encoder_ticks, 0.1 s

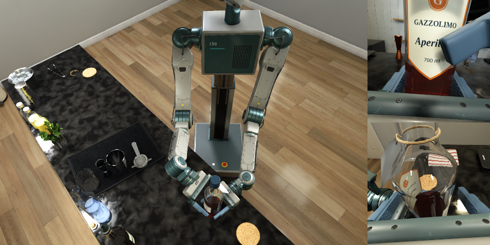R joints 47 -1 67 48 -77 128, 824 -82 167, 46 73 -50, 84 -54 0, 110. L joints 40 -15 50 77 -41 91, 831 -95 99, 64 -77 0, -77 -64 0, 76. Torso joints 889. Camera 1189 -121 1168, -60 -9 -79, -6 100 -6
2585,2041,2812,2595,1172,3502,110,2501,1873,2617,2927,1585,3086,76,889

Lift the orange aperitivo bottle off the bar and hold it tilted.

2582,2041,2816,2595,1171,3503,110,2500,1873,2623,2924,1584,3090,66,889
